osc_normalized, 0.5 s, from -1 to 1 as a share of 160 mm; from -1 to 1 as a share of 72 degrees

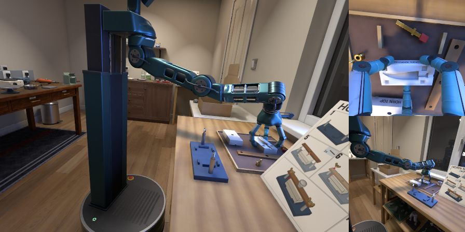R 702 -28 28, 11 4 -99, -18 -98 -6, 69, tips 0 -40 152, 35 20 152, -41 24 152. Base. Camera 480 -780 309, -25 93 -29, 95 28 9

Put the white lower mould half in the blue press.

[0.001, 0.001, 0.047, 0.000, 0.000, 0.000, 0.28, 0.000, -0.028, 0.006, 0.038, 0.022, 0.011, -0.037, 0.022, 0.008, 0.000, 0.000, 0.000]
